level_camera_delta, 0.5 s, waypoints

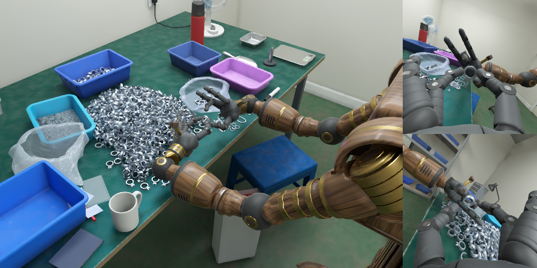R 61 745 1014, -70 -21 -68, -42 -66 63, 43, tips 0 -31 145, 23 102 129, 0 29 146, -23 102 129. L 29 739 979, 52 -21 83, 79 -26 -56, 23, tips 0 22 145, 23 -92 137, 0 -19 147, -23 -92 137. Camera 887, 2 63 77, 100 -3 0

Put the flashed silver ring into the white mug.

R481496480500500500501t500500500m500500500 L500500500500500500485t500495499i500499500m500506498r500500500
